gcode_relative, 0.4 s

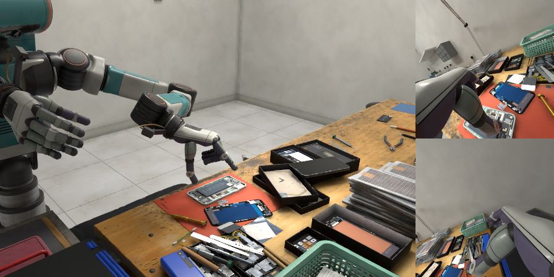R 558 10 251, 46 77 -44, 88 -47 10, 93, tips 15 -10 122, 21 103 119, 4 105 123, -13 105 119, -28 101 98. L 599 303 75, 40 9 -91, -68 -63 -36, 57, tips 15 5 122, 15 -99 120, 6 -37 87, -9 -32 78, -19 -32 71. Camera 1151 -225 474, -68 63 -38, 67 74 1

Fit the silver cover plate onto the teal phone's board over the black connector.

T2 G91 G1 X18.0 Y17.2 Z5.5 A6.0 B4.2 C-10.2 S34.0
T2 M100 (thumb) 0.1 -12.9 0.0
T2 M100 (index) 0.1 13.3 1.9
